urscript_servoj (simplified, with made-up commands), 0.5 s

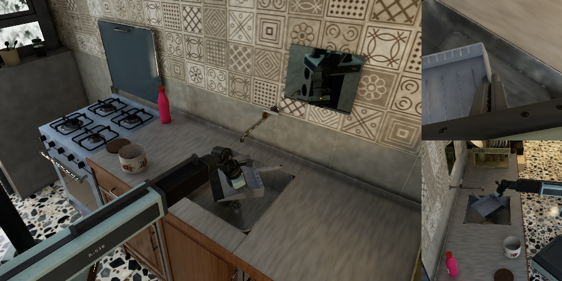R joints -38 175 -17 -68 40, 718 433 917, 47 2 -88, 3 -100 0, 3. Torso joints 643. Camera 486 -444 1816, 7 82 -57, 99 -11 -4
servoj([-0.6643, 0.175, -0.3032, -1.1791, 0.6938])
rq_move(249)
set_torso([0.643])

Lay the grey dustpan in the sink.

servoj([-0.6632, 0.170, -0.3049, -1.1625, 0.6976])
rq_move(255)
set_torso([0.586])
